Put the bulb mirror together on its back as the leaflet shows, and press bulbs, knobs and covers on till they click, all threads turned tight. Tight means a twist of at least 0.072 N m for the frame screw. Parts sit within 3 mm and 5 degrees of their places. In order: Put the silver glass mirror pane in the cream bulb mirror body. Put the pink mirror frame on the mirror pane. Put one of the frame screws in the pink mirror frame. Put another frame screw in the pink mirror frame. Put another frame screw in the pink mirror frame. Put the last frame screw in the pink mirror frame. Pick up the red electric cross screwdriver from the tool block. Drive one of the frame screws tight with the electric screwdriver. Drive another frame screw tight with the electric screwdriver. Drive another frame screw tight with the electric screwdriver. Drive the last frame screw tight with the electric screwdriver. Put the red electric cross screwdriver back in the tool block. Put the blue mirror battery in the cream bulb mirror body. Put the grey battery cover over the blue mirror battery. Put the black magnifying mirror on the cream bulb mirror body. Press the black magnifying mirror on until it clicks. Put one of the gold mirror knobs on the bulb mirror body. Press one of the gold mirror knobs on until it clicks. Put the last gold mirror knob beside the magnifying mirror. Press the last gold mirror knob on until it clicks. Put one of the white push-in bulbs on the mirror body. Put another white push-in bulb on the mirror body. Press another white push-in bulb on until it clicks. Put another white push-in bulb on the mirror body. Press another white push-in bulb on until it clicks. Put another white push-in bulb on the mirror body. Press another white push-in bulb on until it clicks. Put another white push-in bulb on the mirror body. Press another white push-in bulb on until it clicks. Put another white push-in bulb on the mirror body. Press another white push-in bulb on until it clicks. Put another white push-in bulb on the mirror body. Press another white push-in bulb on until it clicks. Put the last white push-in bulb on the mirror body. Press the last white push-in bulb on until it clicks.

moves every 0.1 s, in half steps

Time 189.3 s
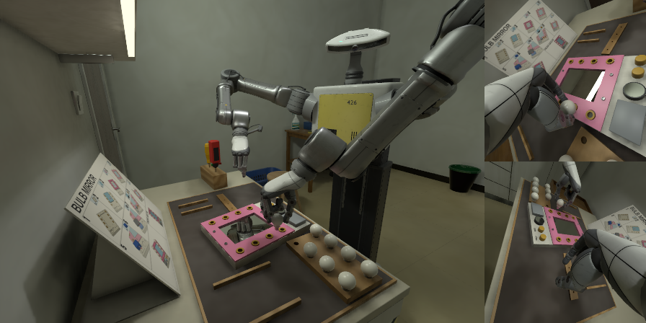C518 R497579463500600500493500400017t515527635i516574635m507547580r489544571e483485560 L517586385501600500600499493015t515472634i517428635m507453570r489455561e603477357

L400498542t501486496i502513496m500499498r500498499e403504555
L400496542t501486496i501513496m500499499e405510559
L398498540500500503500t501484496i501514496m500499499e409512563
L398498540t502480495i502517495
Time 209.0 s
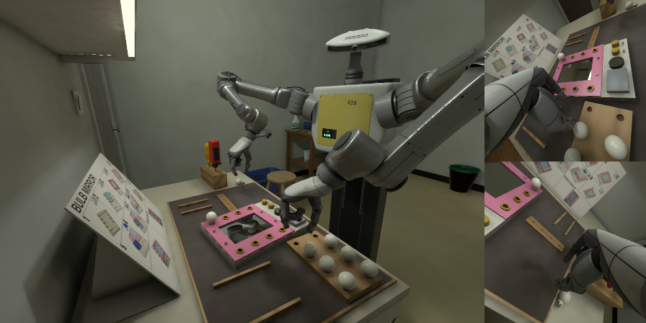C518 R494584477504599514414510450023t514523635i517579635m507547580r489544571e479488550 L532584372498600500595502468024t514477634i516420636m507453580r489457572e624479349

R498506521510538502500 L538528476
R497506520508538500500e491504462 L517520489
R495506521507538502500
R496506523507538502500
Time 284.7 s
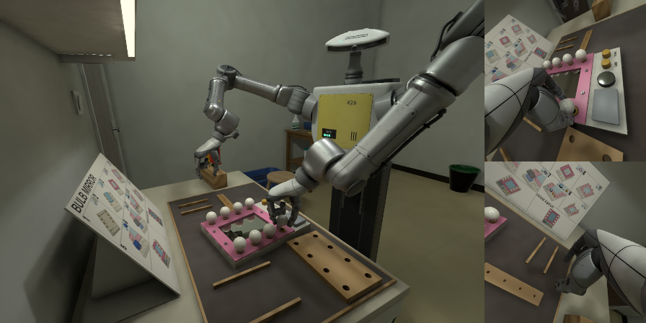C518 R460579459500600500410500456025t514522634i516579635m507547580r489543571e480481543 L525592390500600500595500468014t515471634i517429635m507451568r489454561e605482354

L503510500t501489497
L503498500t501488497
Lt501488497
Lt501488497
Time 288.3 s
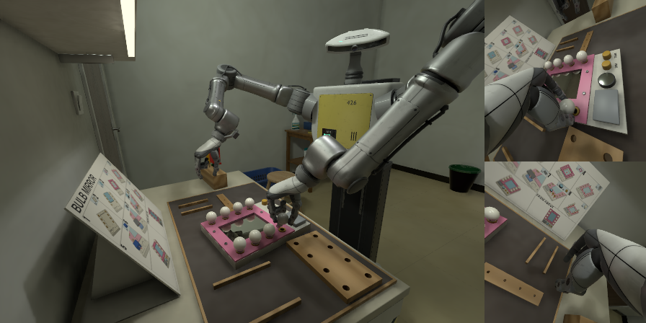C518 R460579459500600500410500456025t514522634i516579635m507547580r489543571e480481543 L525591389500600500595500468015t515472634i517429635m507452570r489454562e606481354

Lt499496499i500504499m500500503r500501503
Lt499494499i500505499
Lt499492498i500507498
L503500503t499491498i501508498m500500498r500499498
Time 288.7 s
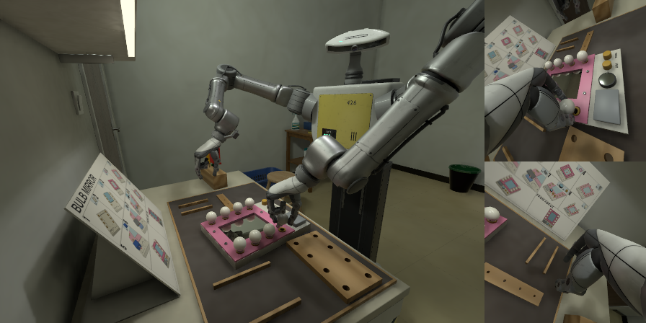C518 R460579459500600500410500456025t514522634i516579635m507547580r489543571e480481543 L525591389500600500595500468015t515471634i516429635m507452572r489455564e606481354

L501500507t499492498
L500502506t499492498m500500497r500499497
Lt499492498
L501504501t499492498m500499499
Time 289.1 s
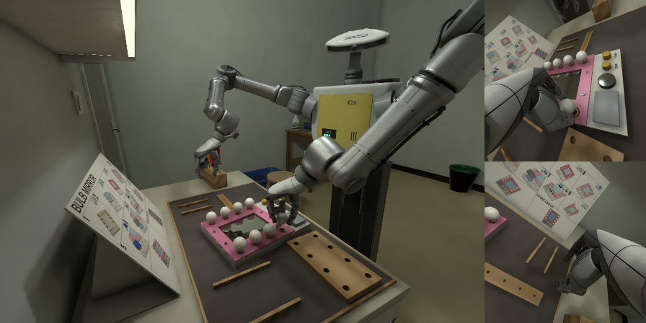C518 R460579459500600500410500456025t514522634i516579635m507547580r489543571e480481543 L524591390500600500595500468014t515471634i516429635m507452569r489454561e605481354

L504508502t499492498i501509498m500499499
L503510500t499491498r500500499
L503510500t499491498
L503510500t498491498
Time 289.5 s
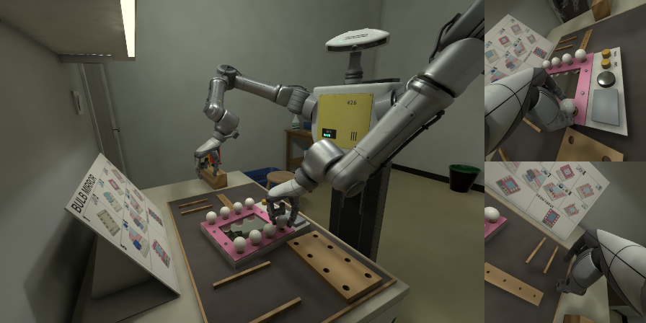C518 R460579459500600500410500456025t514522634i516579635m507547580r489543571e480481543 L524593390500600500595500468014t515471634i516429635m507451568r489454560e604483354

L504508502t498492498
Lt498492498i501508498
Lt498493498
Lt498493498
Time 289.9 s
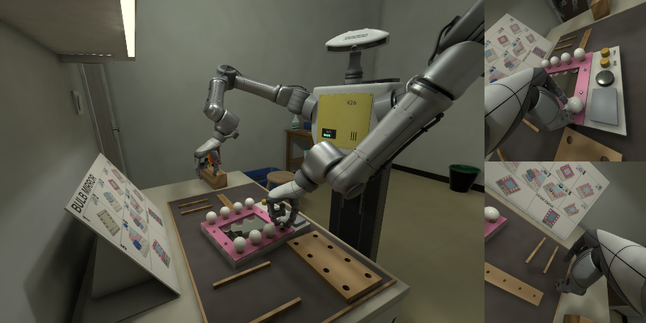C518 R460579459500600500410500456025t514522634i516579635m507547580r489543571e480481543 L525594390500600500595500467007t516466633i517434634m507451568r489454560e604484353

Lt499499500i500502500m500500501r500500501
Lt499500500i500501500m500501502r500500502
Lm500501503r500501503
Li500501500m500500501r500500501
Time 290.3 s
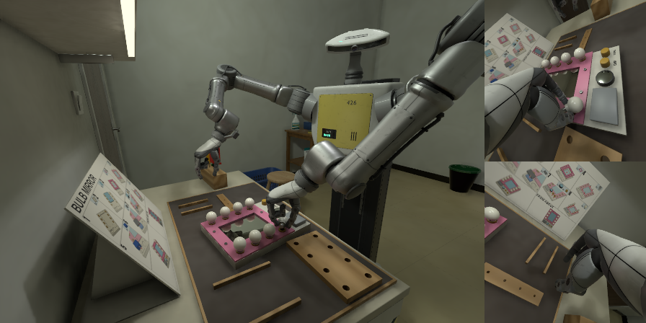C518 R460579459500600500410500456025t514522634i516579635m507547580r489543571e480481543 L525594390500600500595500468008t516467633i517434634m507452570r489454562e604484353

Li500500499m500499499r500500498
Li500499500
Lt500501500
Li500499500m500500499
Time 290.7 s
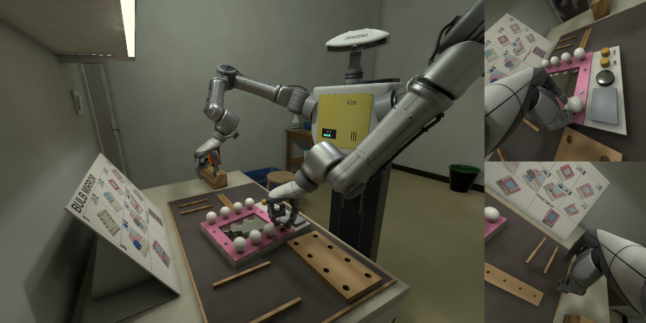C518 R460579459500600500410500456025t514522634i516579635m507547580r489543571e480481543 L525594390500600500595500468009t516467633i517433634m507451569r489454560e604484353

Lt500502500i500499500
Lt499506500i500493500m500501503r500501504
Lt499506501i499492501m499500505r500501506
Lt499505501m499501504r500501506
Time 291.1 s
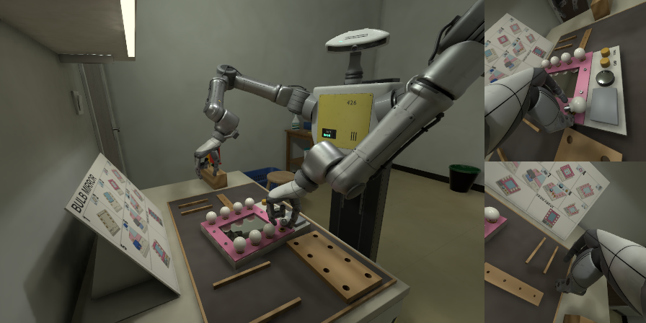C518 R460579459500600500410500456025t514522634i516579635m507547580r489543571e480481543 L525594390500600500595500468018t515473634i516426635m507452572r489455565e604484353

Li500496501m499501508r500501506
L501480499t500501500r500501505
L500444500t500501500i500499500r500501504
L491432505501500504500m500500502
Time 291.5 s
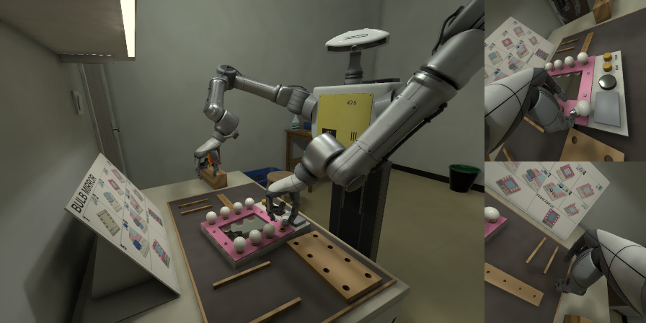C518 R460579458500600500410500456025t514522634i516579635m507547580r489543571e480481543 L524590390500600500595500468020t514475634i517423636m506453579r489456570e605480354

L474460516504500513500
L468496516507500516500m500500501
L480518508504500510500
L494522500
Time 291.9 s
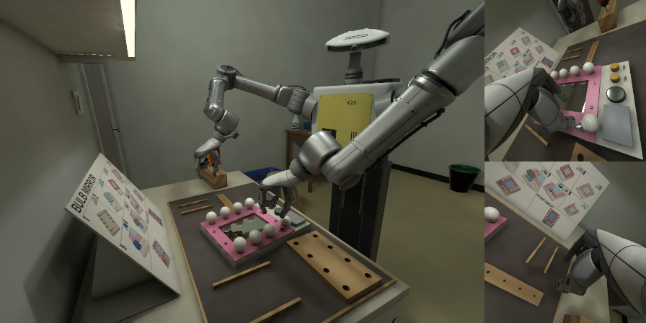C518 R460579458500600500410500456025t514522634i516579635m507547580r489543571e480481543 L519587393492600503594508468021t514475634i516423635m506454580r489457571e606483353

L501522501m500499501
L504516502
hold
hold
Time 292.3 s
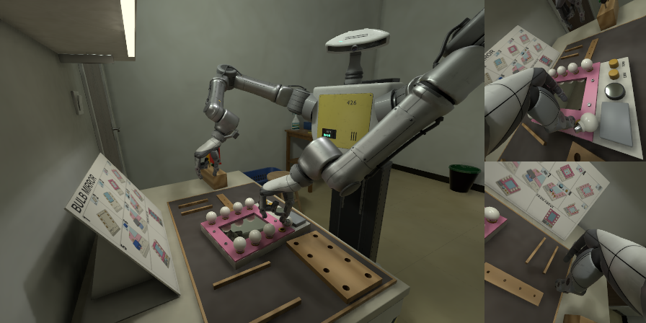C518 R460579459500600500410500456025t514522634i516579635m507547580r489543571e480481543 L519589393492600503594509468021t514475634i516423635m507453580r489457571e606486352

hold
hold
hold
hold
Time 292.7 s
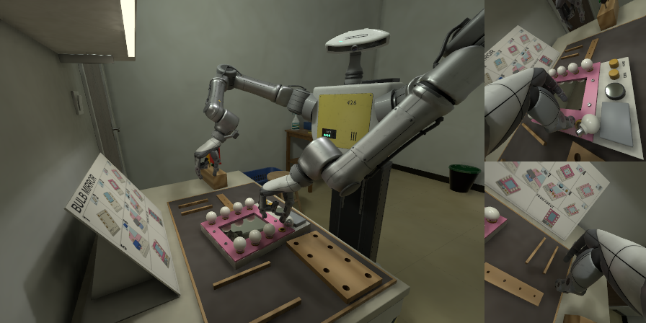C518 R460579459500600500410500456025t514522634i516579635m507547580r489543571e480481543 L519590393492600503594509468021t514475634i516423635m507453580r489457571e606486352

hold
hold
L501502501
L501506501
hold
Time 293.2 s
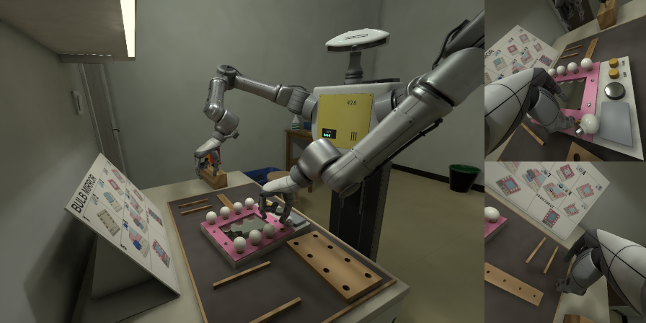C518 R460579459500600500410500456025t514522634i516579635m507547580r489543571e480481543 L519590393492600503594509468021t514475634i516423635m507453580r489457571e605487352

hold
hold
L503502500
L503506500
hold
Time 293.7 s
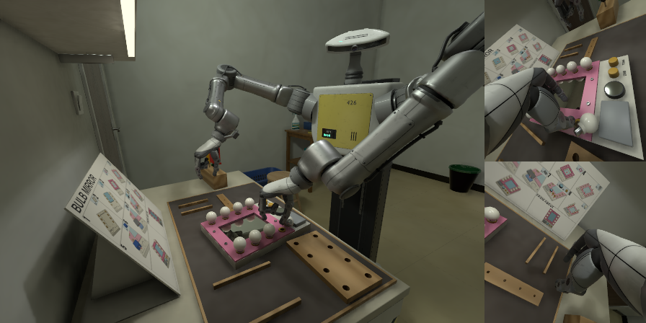C518 R460579459500600500410500456025t514522634i516579635m507547580r489543571e480481543 L519591393492600503594509468021t514475634i516423635m507453580r489457571e605488351

hold
hold
L503502500
L503506500
hold
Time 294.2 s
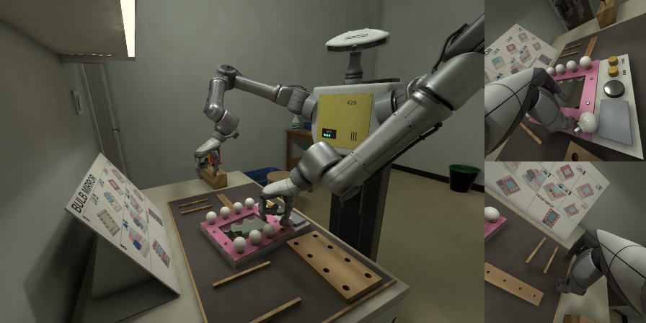C518 R460579459500600500410500456025t514522634i516579635m507547580r489543571e480481543 L519592393492600503594509468021t514475634i516423635m507453580r489457571e605489351

hold
hold
L501470501t500502500i500499500
L503446503497500500500
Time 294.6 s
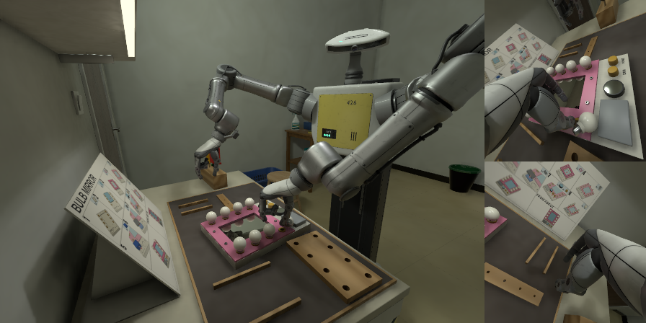C518 R460579459500600500410500456025t514522634i516579635m507547580r489543571e480481543 L519591393492600503594509468022t514476634i516423635m507453580r489457571e605487352

L508454509486498500500
L512480513472494499500e437404576
L512492516465492500500e417402599
L511494512462490500500e438434577
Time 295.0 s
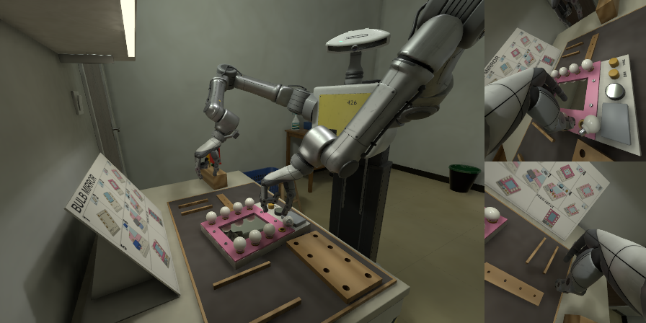C518 R460579459500600500410500456025t514522634i516579635m507547580r489543571e480481543 L520585394491599487595504470024t514477634i517422635m507453580r489457571e597469364

L515500508462490497500e449464559
L521504505461490496500e449478556
L518504508460492499500e443482562
L518504511459492497500e437488570
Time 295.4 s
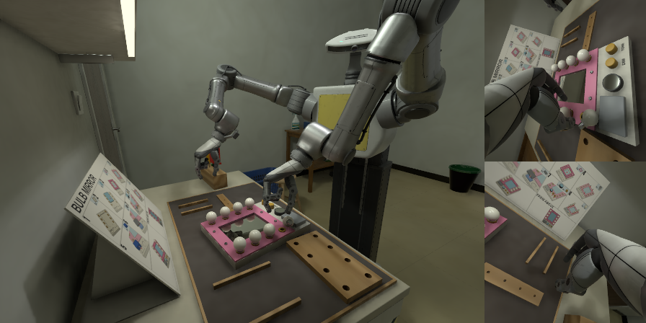C518 R460579458500600500410500456025t514522634i516579635m507547580r489543571e480481543 L523585395494592462597496476024t514477634i517422635m507453580r489457571e587463376

L515504510460492499500e434492576
L517504512460492499500e432500580
L515506510460492499500e434512576
L515506510460492499500e437524567
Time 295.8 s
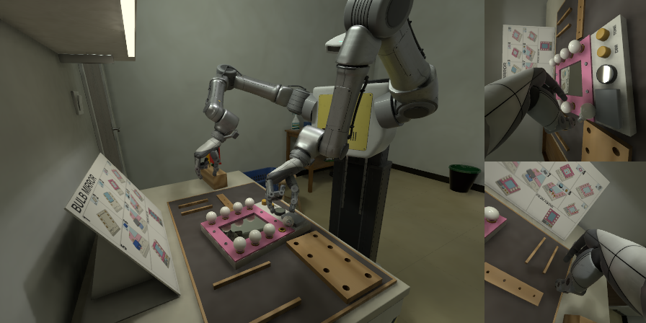C518 R460579459500600500410500456025t514522634i516579635m507547580r489543571e480481543 L526585396498579438598490484024t514477634i517422635m507453580r489457571e575462391

L515508510460490499500e441534560
L514508509460490499500e444542555
L517510509460492499500e446550551
L515510510463492499500e451554541
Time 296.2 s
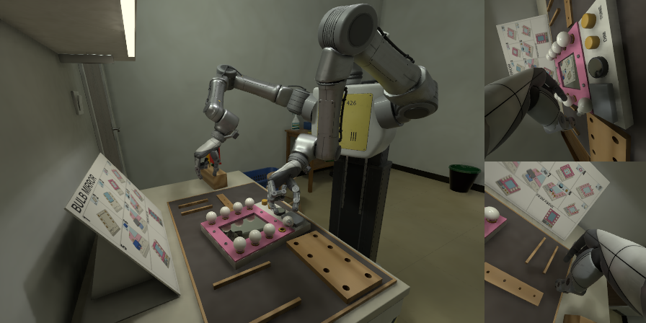C518 R460579459500600500410500456025t514522634i516579635m507547580r489543571e480481543 L528586396503559420599486494024t514477634i517422635m507453580r489457571e564470402

L512508507469494499500e461550531
L510506505477496499500e474540519
L507502504489498500500e487524509
hold
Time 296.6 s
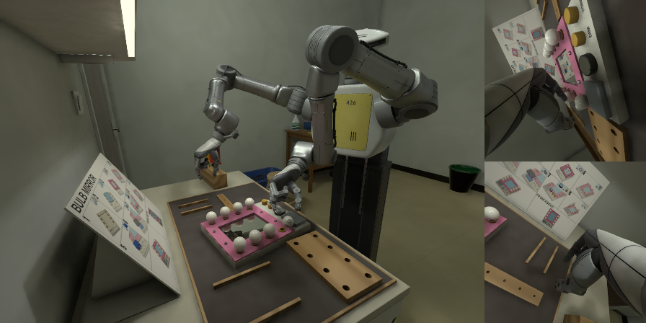C518 R460579459500600500410500456025t514522634i516579635m507547580r489543571e480481543 L530587397507546411599485499024t514477634i517422635m507453580r489457571e558477406

hold
hold
L503516497e496528479
L502532496e494554462
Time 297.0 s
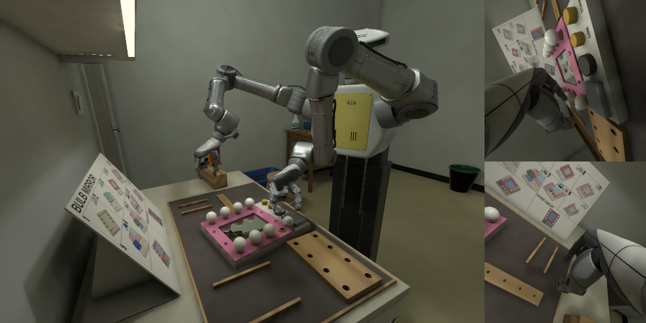C518 R460579459500600500410500456025t514522634i516579635m507547580r489543571e480481543 L530588397507546411599484499024t514477634i517422635m507453580r489457571e558479405

L502538496e496564455
L503532497e500560456
L503524500e503550462
L504516502e504538472
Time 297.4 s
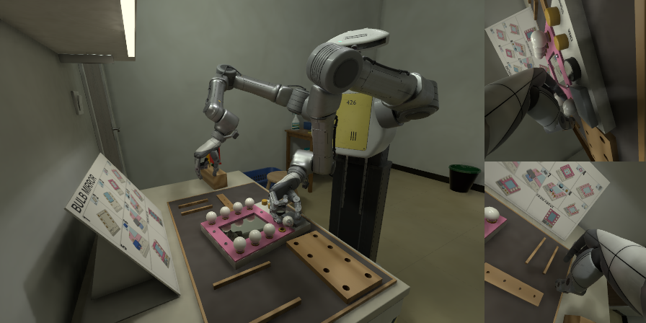C518 R460579459500600500410500456025t514522634i516579635m507547580r489543571e480481543 L530595397507546411599484500024t514477634i517422635m507453580r489457571e558490396

L503508500
L503502500
hold
hold
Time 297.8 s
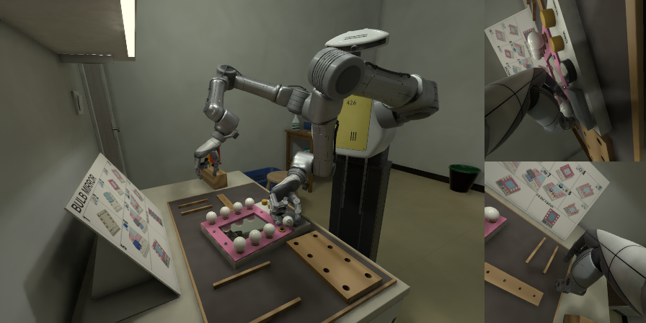C518 R460579459500600500410500456025t514522634i516579635m507547580r489543571e480481543 L530596397507546411599484500024t514477634i517422635m507453580r489457571e558493394

Le503510492
L501500499t500498500i499501500e505514485
Lt501495500i500505500e503512489
hold
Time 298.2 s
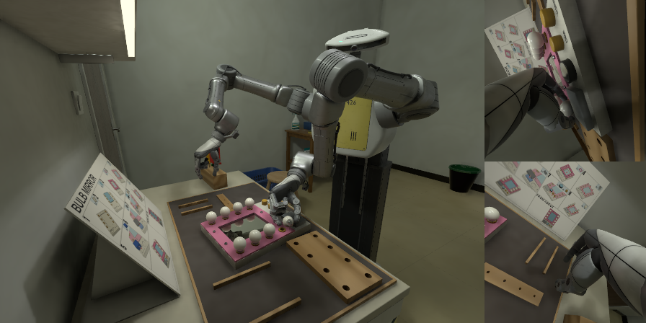C518 R460579459500600500410500456025t514522634i516579635m507547580r489543571e480481543 L530596397507546411599484500020t514474634i516424635m507453580r489457571e559494392

Lt501496500i500505500
Lt500499500i500501500
Lt501488497i502513497m500500498r500500499
Lt503474492i504526491m500500496r500500497
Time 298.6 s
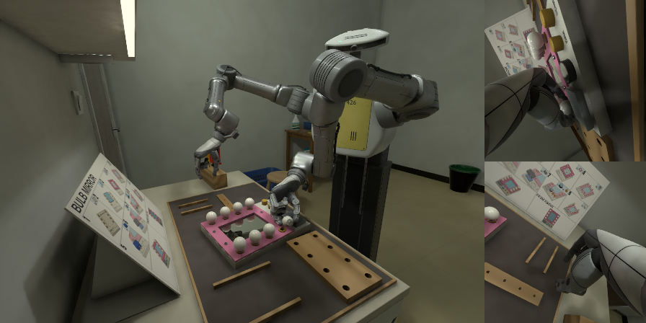C518 R460579459500600500410500456025t514522634i516579635m507547580r489543571e480481543 L530596397507546411599484500015t515471634i517427635m507453579r489457571e559494392

Lt503468488i505532487
L503496500t503471490i504529489m500500497r500500497
L503486500t502472490m500500497r500500497
L503476500t502474491i504526490m500500497r500500497
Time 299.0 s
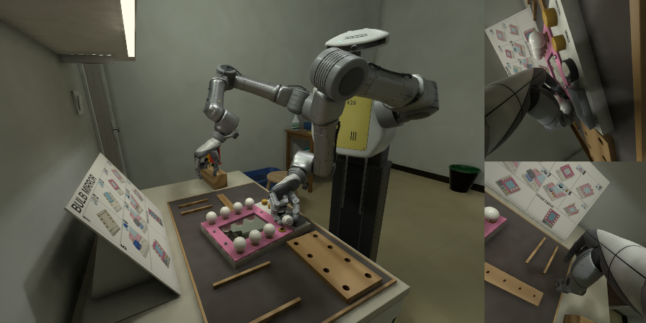C518 R460579459500600500410500456025t514522634i516579635m507547580r489543571e480481543 L530595397507546411599484499013t515470633i521429635m507453575r489457567e559494392

L504470499508494509500t502477492i500524491m500500497r500500497
L504470499516490518500t502478493i499523492m500500497r500499497
L503476497525486523500t502480494i503520493m500500497r500499497
L502482496526486525500t502482495i502518494m500500497r500499497
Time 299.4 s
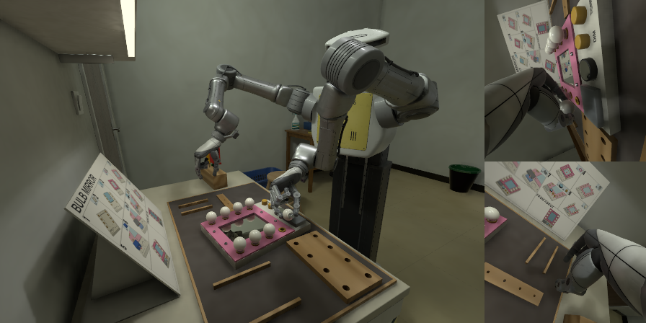C518 R460579459500600500410500456025t514522634i516579635m507547580r489543571e480481543 L530590397507558419600496506013t515470633i517428635m507453571r489456563e563490386

L502484496526486525500t501484496i502517495m500500497r500499498
L504484496526486525500t501485496i501516495m500499497r500499498e533498459
L504484496526486525500t501485496i501515496r500498499
L504484496526484525500t502485496
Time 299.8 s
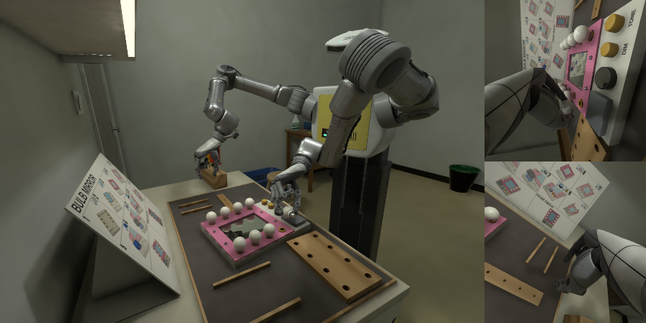C518 R460579459500600500410500456025t514522634i516579635m507547580r489543571e480481543 L530587397503573431598512517014t515471634i516428635m507452568r489454560e570489377

L503486494528484524500t501484496
L503486494528486524500t501484496i502516495
L504486493526486525500t501484496e540510457
L504486493527486526500t501485496e539512463
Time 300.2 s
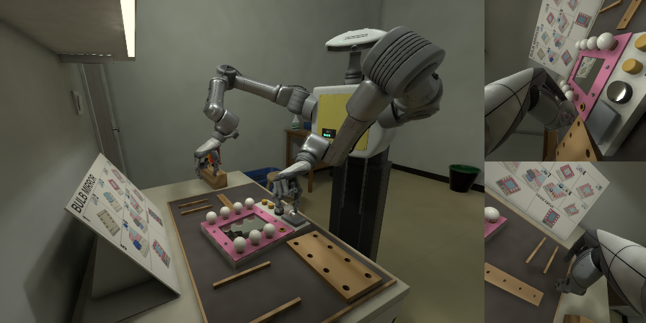C518 R460579459500600500410500456025t514522634i516579635m507547580r489543571e480481543 L530586396497584445593522529014t515471634i516428635m507452568r489453560e579491367

L502488493527486526500t501485496
L502490490526486525500t501484496
L500490489526484525500t501483496
L500492489526484525500t501483495i503516495
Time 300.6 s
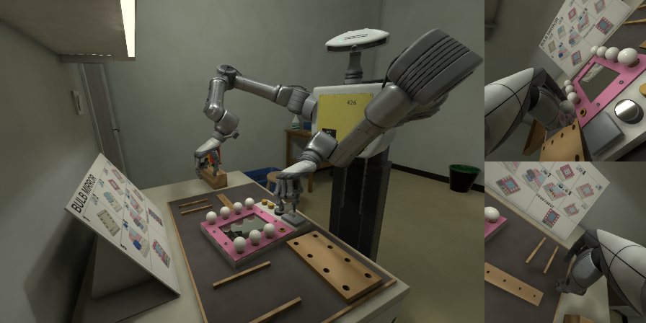C518 R460579459500600500410500456025t514522634i516579635m507547580r489543571e480481543 L529583395485592463583532546014t515471634i516428635m507452568r489453560e588495359

L500492489526486525500t501483495e544522465
R504496499 L500494489526486525500t501484496e542526469
R506490489500496500500 L500496489526486525500t501484495i502517495e544530467
R511484476499490501500 L500498489527486526500t501482495i502518495e545534469
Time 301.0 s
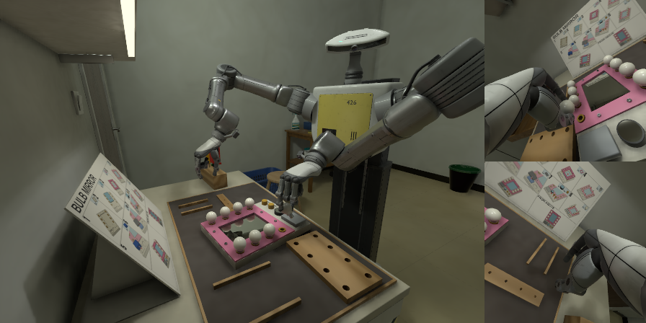C518 R460578457500600500411500455025t514522634i516579635m507547580r489543571e480480543 L528583393472593479572535560014t515471634i516428635m507452568r489453560e596501353

R514484465499478501500 L499498487527486526500t501482495e543534473
R518490458497468503500 L499500487527486526500t501482495e543540476
R518494455497464503500 L500502489526486525500t501483495e540542479
R517496457497464503500 L502506490526486525500t501484496i503517495e546558476
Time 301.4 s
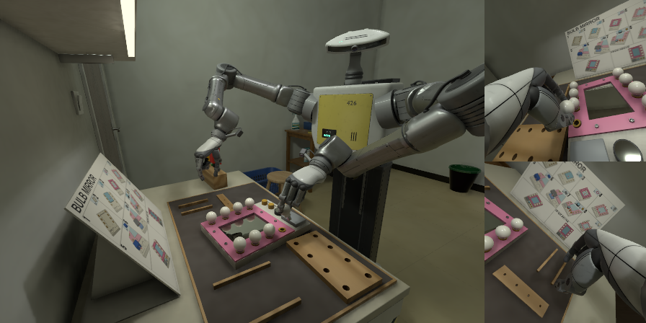C518 R463577450499600498421498439025t514522634i516579635m507547580r489543571e479480540 L527583392458591491560534572014t515470634i516428635m507452568r489453560e605508347

R517498457497462503500 L500508492527484526500t500484496i503516495e549574479
R518500458494462503500 L503510492527484526500t500485496e556586481
R517500457494462503500 L503510494527486526500t500485496e558594486
R517498457496462501500 L504510496526486525500t500484495e561600492
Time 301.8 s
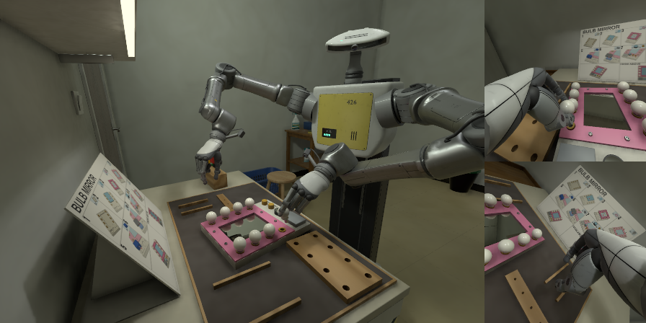C518 R466577440497600496440495420025t514522634i516579635m507547580r489543571e479480536 L526584390443582503546528584014t515471634i517428635m507452568r489453560e616525344

R518502458496462501500 L506514497526486525500t500482495i502517495e561608501
R517504457496462501500 L504514499527486526500t500482495i502518495e561608509
R518508458496462501500 L504514499527486526500t501481495e560608518
R515512461496466501500 L504514499526486525500t501481495e556602524
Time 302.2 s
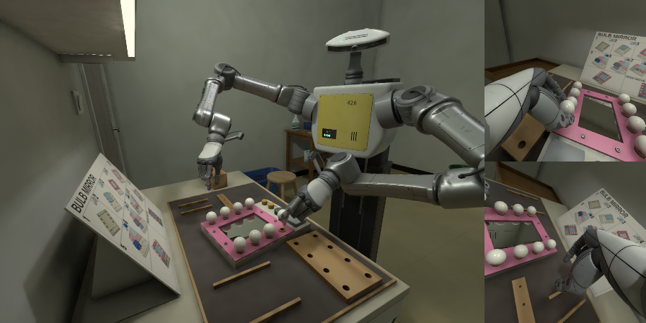C518 R470578430498600493468493406025t514522634i516579635m507547580r489543571e478481530 L526587390428568512531516594014t515470634i516428635m507452568r489453560e628546345

R511516471496474501500 L504512499519488520500t500483495e544582524
R506522483496484501500 L503510503512492516500t500484496i503517495e528558521
R504516493 L503506503t500486496i503516495
L501502501503498503500t499487497i502515496
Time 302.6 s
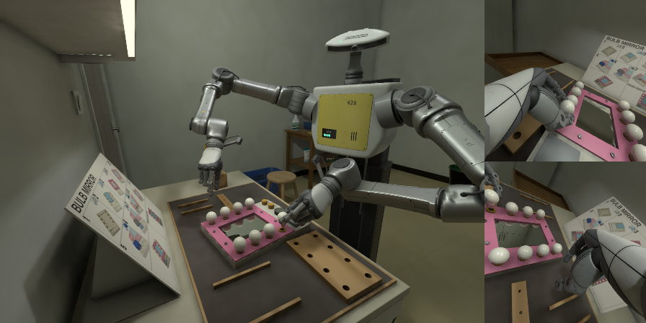C518 R471582426498600491477491403025t514522634i516579635m507547580r489543571e476486527 L526589390422561514525511596014t515471634i517428635m507452568r489453560e635558349

Lt500487497i502514496
R504498502500500500500 Lt500486496i502515496
Lt500485496i502514496
Lt500485496
Lt500485496i502515496
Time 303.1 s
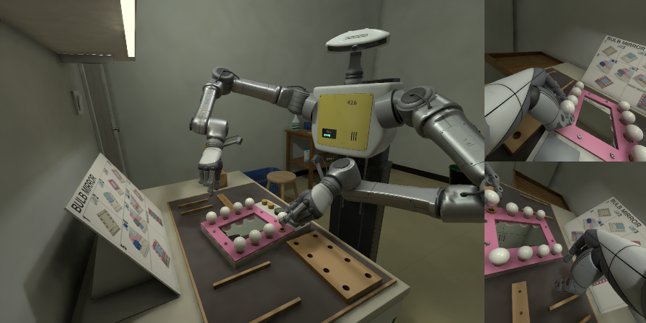C518 R471581426498600491477491403025t514522634i516579635m507547580r489543571e476486527 L526589390422561514525510596014t515471634i517428635m507452568r489453560e635559349

Lt499485496
Lt499485496
L500498503t499485496
Lt500485496
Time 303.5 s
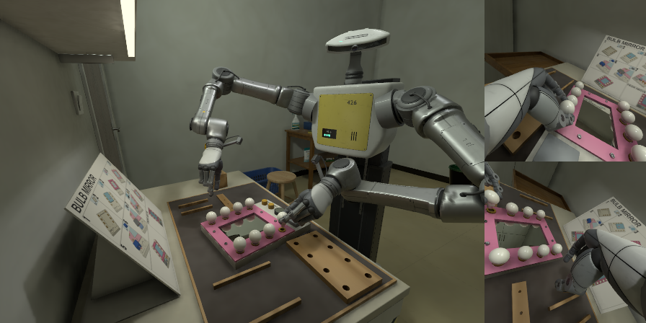C518 R471581426498600491477491403025t514522634i516579635m507547580r489543571e476486527 L526589390422561514525510596014t515471634i517428635m507452568r489453560e635559349

Lt499486496
Lt499486496
Lt499486496
L501500501496500501500t499485496
L503502503490500504500t499485496e500518508
L501504504486500505500t499485496e502530514
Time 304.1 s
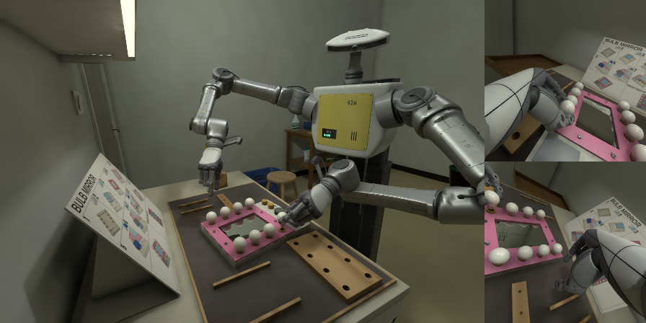C518 R471582426498600491477491403025t514522634i516579635m507547580r489543571e476486527 L526589390421560511525515596014t515471634i517428635m507452568r489453560e634560349

L501504504483500505500t499485496
L501502504487500504500t499485496e501524513
L501502501493500501500t499485496
Lt499485496
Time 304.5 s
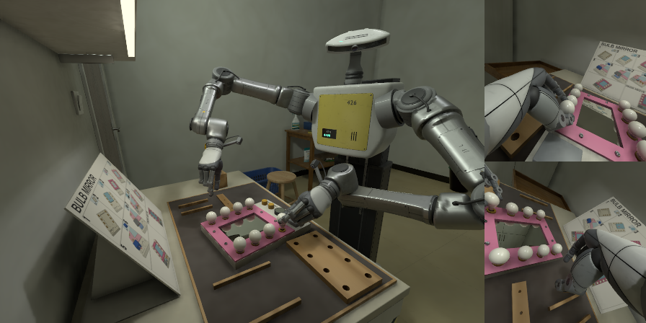C518 R471581426498600491477491403025t514522634i516579635m507547580r489543571e476486527 L526590390420559506524523594014t515471634i517428635m507452568r489453560e635565352

Lt499485496
Lt499485496
L501500501t499485496
L503504503t499485496e505512506
L503510503t499485496e510520510
L503512500t499485496e511520512
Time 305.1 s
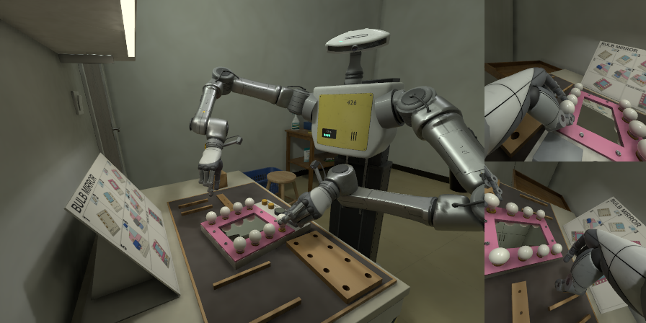C518 R471581426498600491477491403025t514522634i516579635m507547580r489543571e476486527 L526591391420559506524523594014t515471634i517428635m507452568r489453560e636567353

L503510500t499485496e510518510
L501508501t499485496
L501504501t499485496
Lt499485496
